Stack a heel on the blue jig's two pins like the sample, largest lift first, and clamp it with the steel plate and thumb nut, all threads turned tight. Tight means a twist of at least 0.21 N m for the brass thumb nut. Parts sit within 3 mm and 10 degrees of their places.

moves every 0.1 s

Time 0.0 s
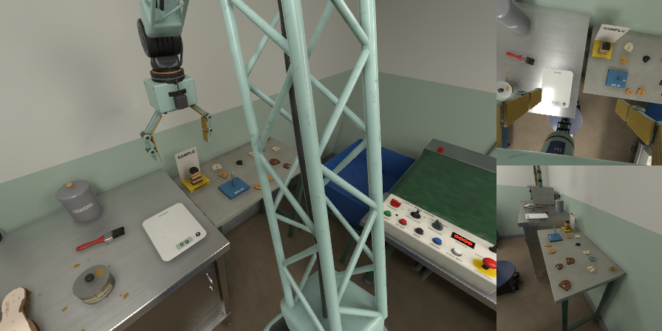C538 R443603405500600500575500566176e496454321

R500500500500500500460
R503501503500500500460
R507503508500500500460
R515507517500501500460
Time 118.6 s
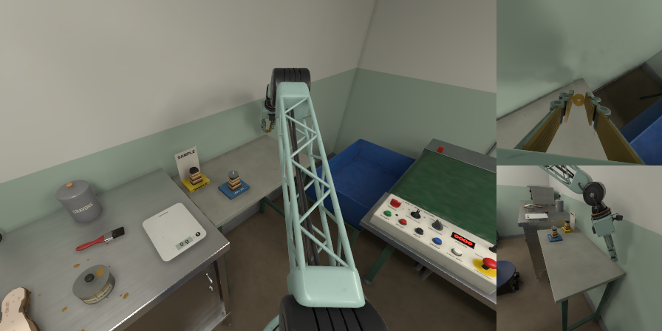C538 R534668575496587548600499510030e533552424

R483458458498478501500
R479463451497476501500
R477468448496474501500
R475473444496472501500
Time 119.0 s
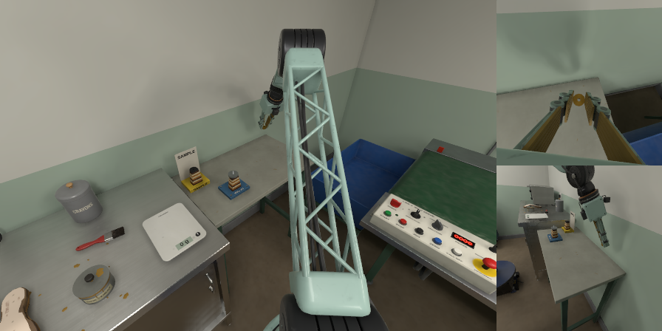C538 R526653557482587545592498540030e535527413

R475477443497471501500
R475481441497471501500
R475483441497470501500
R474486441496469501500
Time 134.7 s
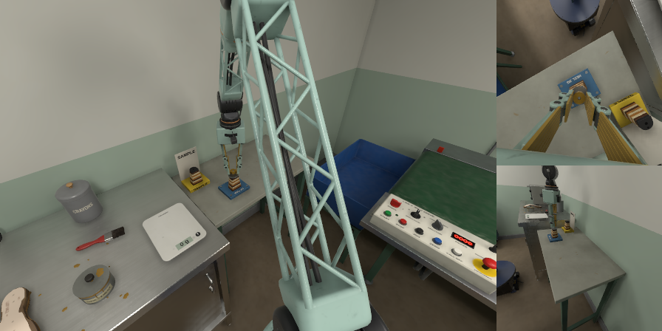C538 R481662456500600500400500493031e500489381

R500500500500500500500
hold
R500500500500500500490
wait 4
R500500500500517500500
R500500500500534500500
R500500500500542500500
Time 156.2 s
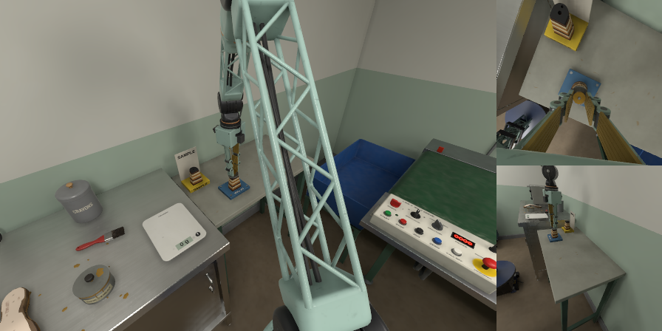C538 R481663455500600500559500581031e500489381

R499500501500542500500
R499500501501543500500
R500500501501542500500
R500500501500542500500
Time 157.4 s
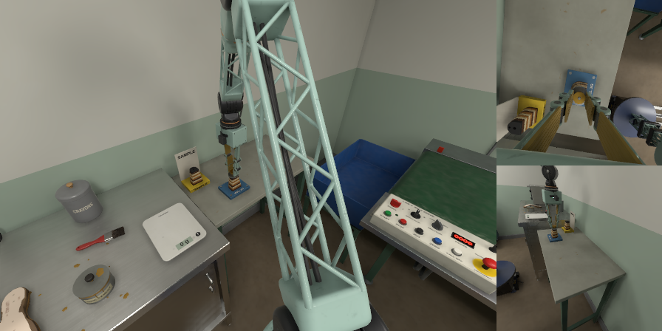C538 R481663456500600500563500423031e500489381

R500500501500542500500
R500500501500542500500
R500500501500542499500
R500500501500542500500
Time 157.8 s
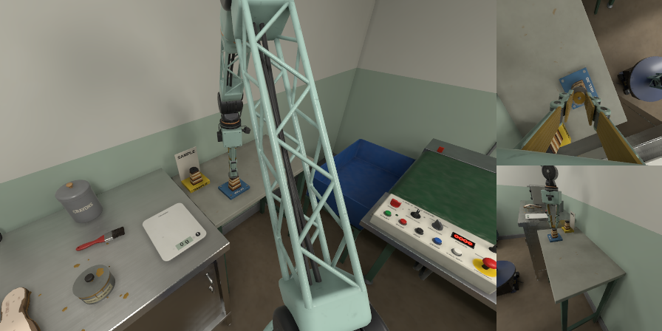C538 R481663456500600500509500400031e500489381

R500500500500543500500
R500500500500543500500
R500500500500542500500
R500500500500542500500
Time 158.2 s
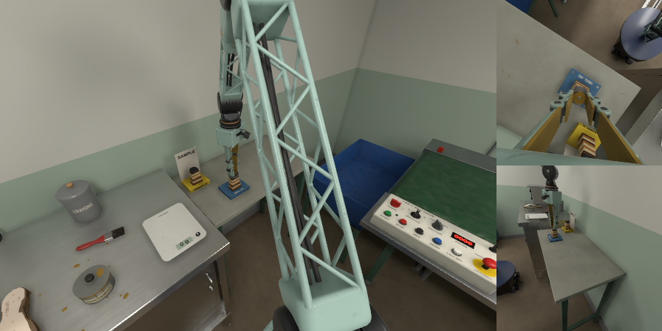C538 R481663456500600500450500413031e500489381

R500500500500542500500
R500500500500542500500
R500500500500536500500
R500500500500525500510
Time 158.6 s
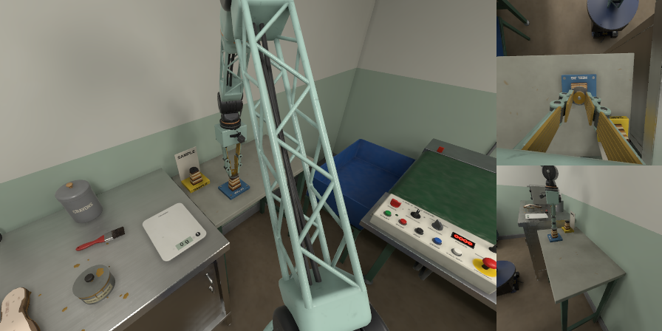C538 R481663456500600500412500452031e500489381

R500500500500513500500
R500500500500505500500
hold
hold
hold
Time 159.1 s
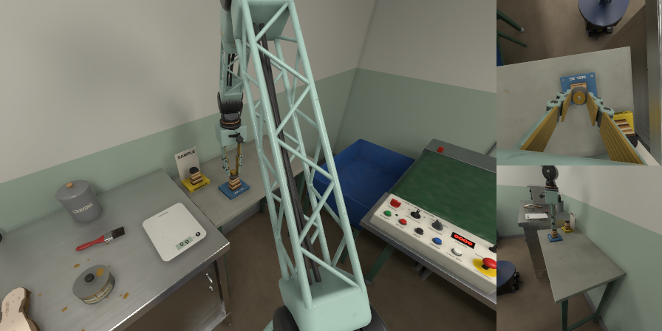C538 R481663456500600500409500459041e500489381

R500500500500483500500
R500500500500466500500
R500500500500458500500
R500500500500458500500
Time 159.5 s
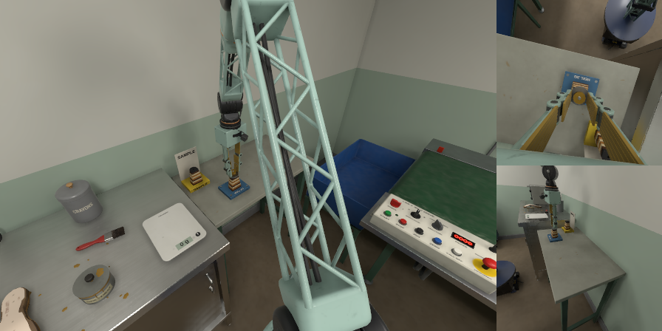C538 R481663456500600500436500423041e500489381

R500500500500457500500
R500500500500457500500
R500500500500458500500
R500500500500458500500
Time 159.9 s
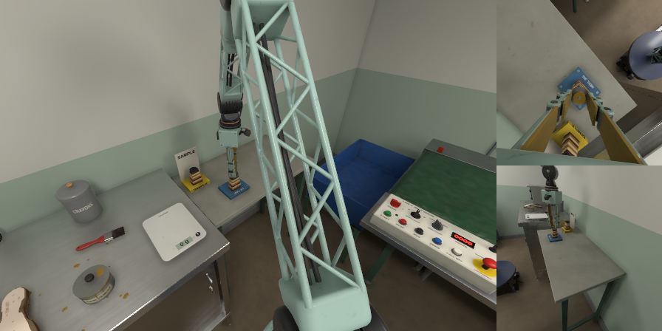C538 R481663456500600500492500400041e500489381

R500500500500458500500
R500500500500458500500
R500500500500458500500
R500500500500458500500
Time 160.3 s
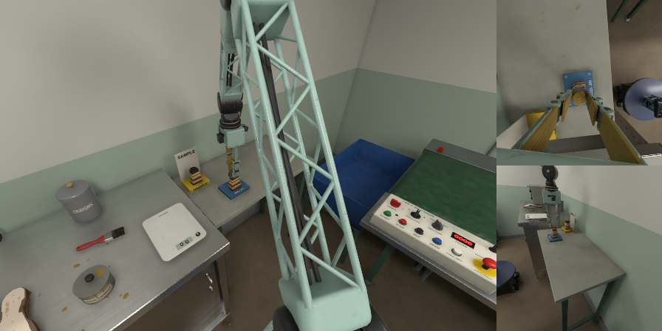C538 R481663456500600500543500410041e500489381

R500500500500457500500
R500500500500458500500
R500500500500458500500
R500500500500458500500
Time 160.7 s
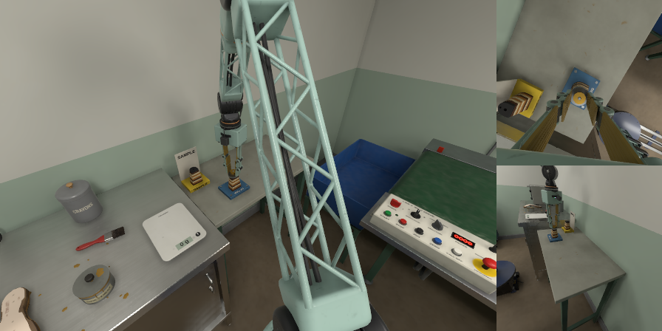C538 R481663456500600500591500458041e500489381

R500500500500458500500
R500500500500458500500
R500500500500458500500
R500500500500457500500
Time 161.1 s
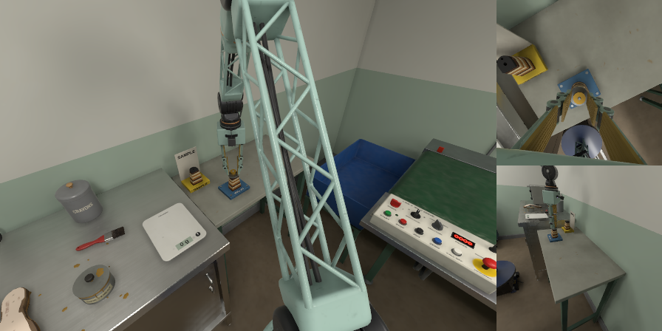C538 R481663456500600500599500517041e500489381

R500500500500458500500
R500500500500458500500
R500500500500458500500
R500500500500457500500
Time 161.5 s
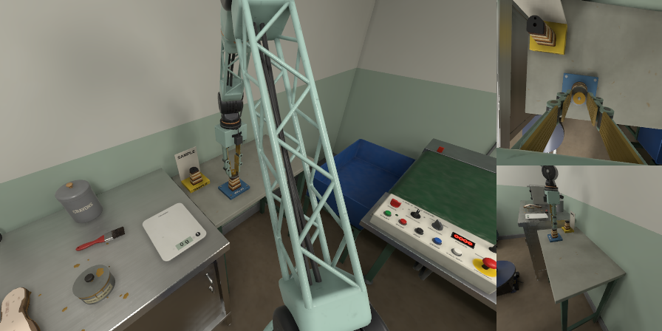C538 R481663456500600500572500570041e500489381

R500501500500458500500
R500501500500458500500
R500500500500458500500
R500499500500458500500
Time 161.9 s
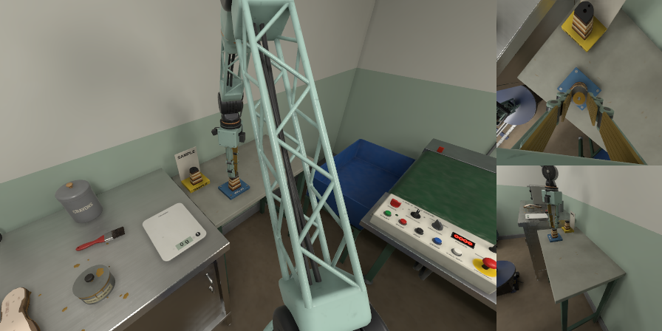C538 R481663456500600500519500598041e500489381

R500500500500457500500
R500500500500457500500
R500500500501458500500
R500500500501458500500
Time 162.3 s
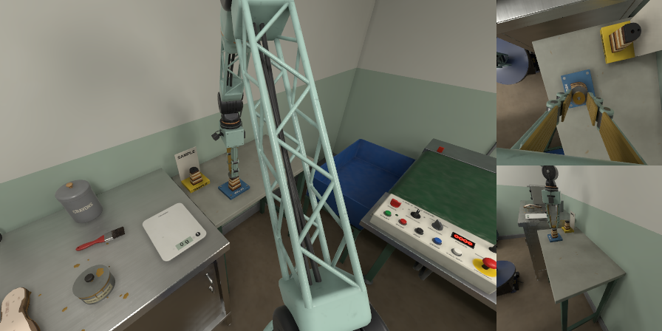C538 R481663456500600500459500591041e500489381

R500500500500458500500
R500500500500458500500
R500500500500458500500
R500500500500458500500
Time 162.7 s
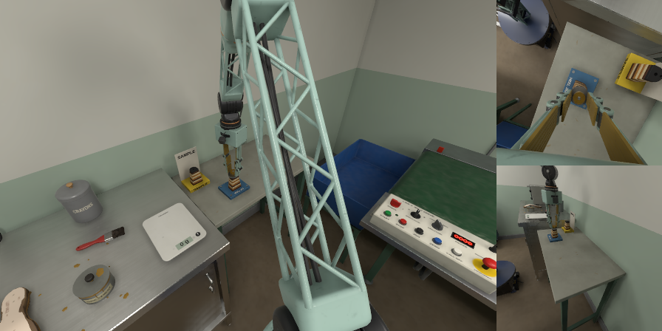C538 R481663456500600500414500552041e500489381

R500500500500458500500
R500500500500458500500
R500500500500465500500
R500500500500475500482
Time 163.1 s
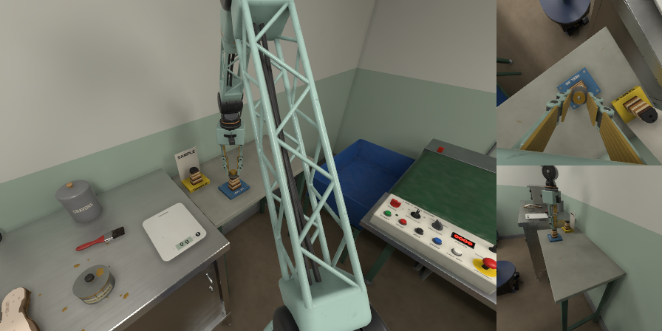C538 R481663456500600500400500505041e500489381

R500500500500487500500
R500500500500495500500
hold
hold
R500500500500500500493
R500500500500500500504
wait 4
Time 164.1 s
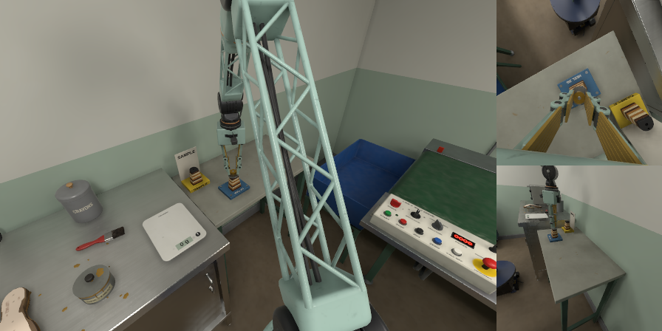C538 R481663456500600500400500492029e500489381

R500500500500517500500
R500500500500535500500
R500500500500543500500
R500500500500543500500
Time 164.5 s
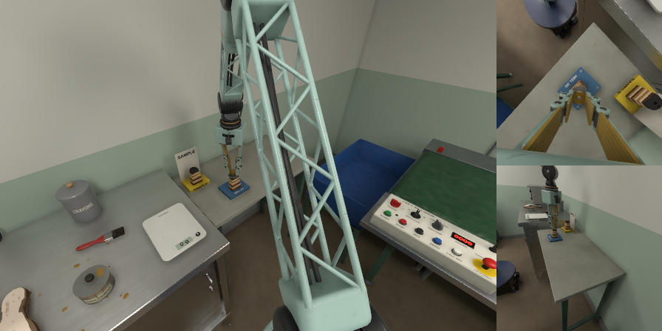C538 R481663456500600500403500523029e500489381

R500500500500543500500
R500500500500543500500
R500500500500543500500
R499500500500543500500
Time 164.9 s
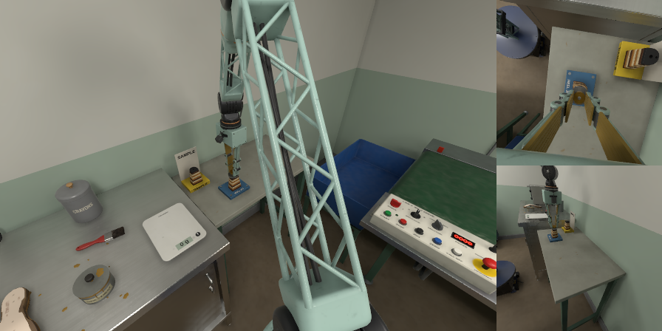C538 R481663456500600500440500580029e500489381

R499500500500543500500
R499500500500543500500
R500501500500543500500
R500500500500543500500
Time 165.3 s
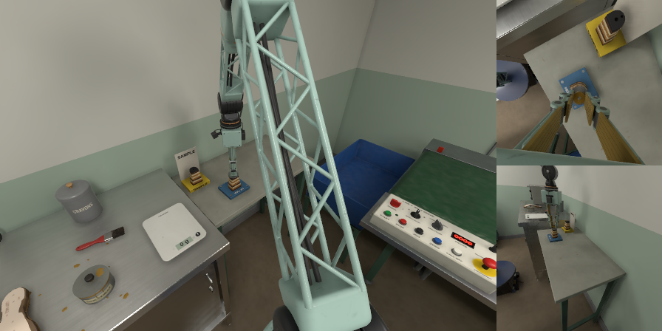C538 R481663456500600500497500600029e500489381

R500500500500543500500
R499500501500543500500
R499500501500543500500
R499500501500543500500
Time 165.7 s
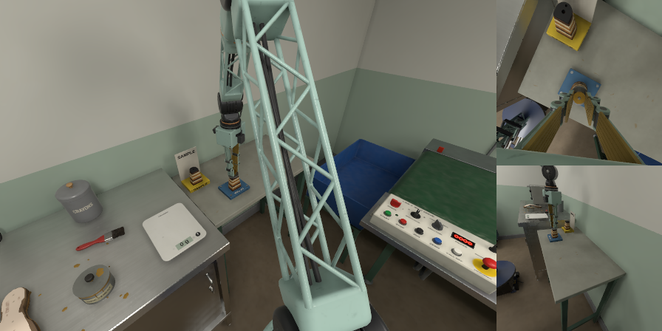C538 R481663455500600500555500583029e500489381

R500500501500543500500
R500500501500543500500
R500500501500543500500
R499500501500544500500
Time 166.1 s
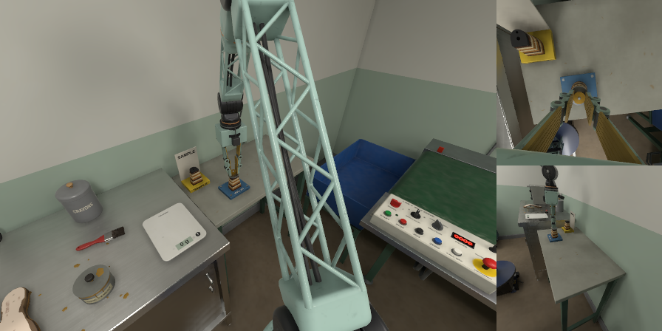C538 R481663455500600500590500543029e500489381

R499500501500543500500
R500500501500543500500
R500500501500543500500
R500500501500543500500
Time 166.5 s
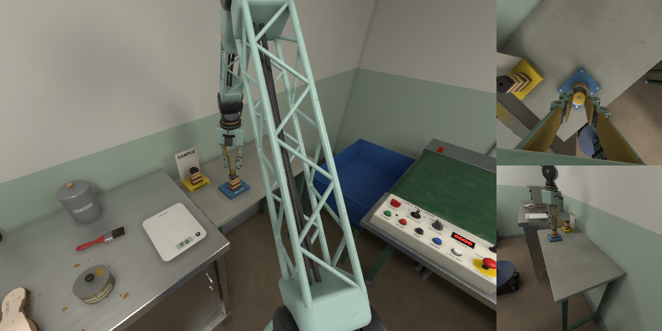C538 R481663455500600500597500475029e500489381

R500500501500543500500
R500500501500543500500
R500500501500543500500
R500500501500543500500
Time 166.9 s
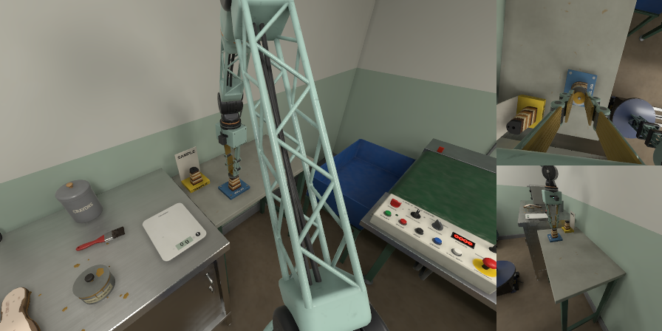C538 R481663455500600500565500424029e500489381

R500500501500543500500
R500500501500543500500
R500500501500543500500
R500500501500543500500
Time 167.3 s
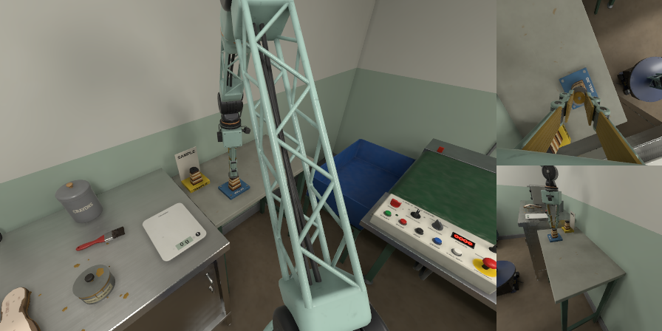C538 R481663456500600500509500400029e500489381

R500500500500543500500
R500500500500543500500
R500501500500538500500
R500501500500528500490
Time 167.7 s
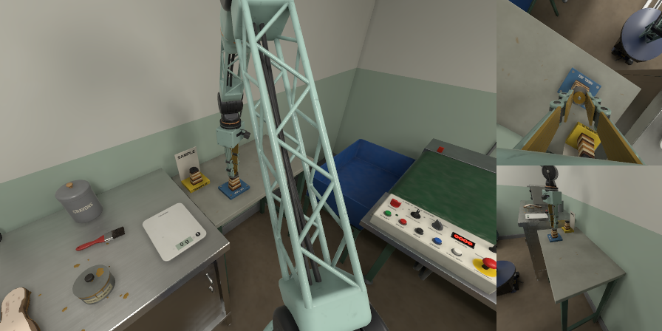C538 R481663456500600500453500412032e500489381

R500501500500516500490
R500500500500507500500
hold
R500500500
